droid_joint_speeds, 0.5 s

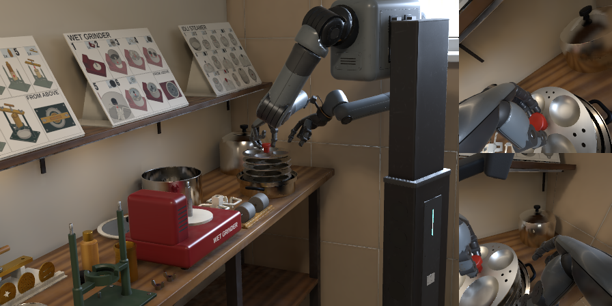R joints -2 42 -53 115 -17 -49 112, 451 -76 978, 18 54 -82, 91 -41 -7, 41, tips 18 3 123, 27 87 125, 6 35 76, -13 40 67. L joints 23 24 -58 102 2 -93 91, 490 53 986, -12 -5 -99, -87 -47 13, 32, tips 17 -22 124, 26 -71 125, 6 -71 124, -13 -40 67. Torso joints 879. Base. Camera -1095 1672 1473, 72 -65 -22, -68 -74 -4

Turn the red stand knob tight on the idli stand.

[0.00, 0.00, 0.00, -0.01, 0.00, 0.00, 0.00, 0.57, 0.000, 0.000, 0.000, 0.000, 0.000, 0.000, 0.000, 0.000, 0.000, 0.000, 0.000, 0.000, 0.05, 0.22, -0.08, 0.13, 0.15, 0.32, -0.38, 0.85, 0.002, -0.016, -0.003, -0.001, 0.007, -0.002, 0.000, 0.005, -0.001, 0.000, 0.000, -0.008, 0.002, 0.000, 0.000, 0.000]
